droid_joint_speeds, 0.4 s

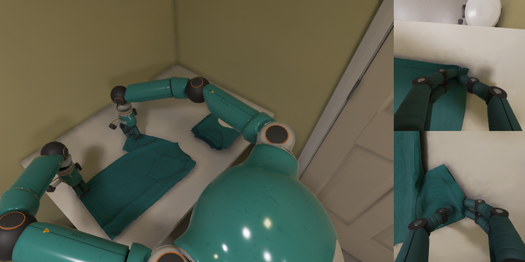R joints 119 37 -91 53 102 -81 41, 654 -96 797, -1 -1 -100, 100 0 -1, 18, tips 0 -18 145, 12 17 146, -12 17 146. L joints 124 60 -105 82 -73 69 44, 598 207 796, 1 0 -100, 100 0 1, 1, tips 0 8 141, 12 -11 144, -12 -10 144. Torso joints 360. Base. Camera -24 282 1646, 42 -51 -75, -77 -64 1

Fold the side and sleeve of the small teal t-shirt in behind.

[0.00, 0.00, 0.00, 0.01, 0.00, 0.00, 0.00, 1.00, 0.000, 0.015, -0.006, 0.000, -0.013, -0.004, 0.000, -0.012, -0.004, 0.00, 0.00, 0.00, 0.01, 0.00, 0.00, 0.00, 0.93, 0.000, 0.020, 0.013, 0.000, -0.011, 0.010, 0.000, -0.015, 0.010, 0.000, 0.000, 0.000, 0.000]
